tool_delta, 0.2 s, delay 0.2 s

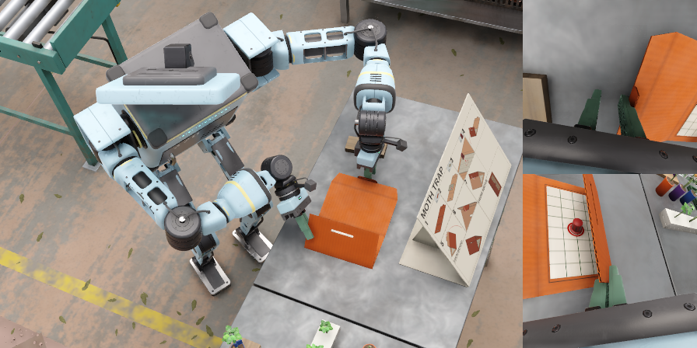R -101 1749 1034, 36 67 -65, -33 -56 -76, 1. L 83 1755 1225, -5 99 -12, -40 -13 -91, 27. Base. Camera 1787, -11 81 58, 99 13 0

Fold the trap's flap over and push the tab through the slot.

R500498501501500500499 L500545440497500500501 B500500500
